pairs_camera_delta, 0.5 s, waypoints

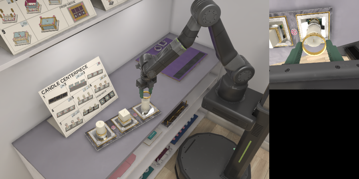R 65 24 1368, 0 73 68, 80 -41 43, 54. Base. Camera 1107, -1 -73 -68

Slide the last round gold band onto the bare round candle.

position x=+0 y=+25 z=+22 grip=-10 | base forward=+0 left=+0 turn_left=+0.0
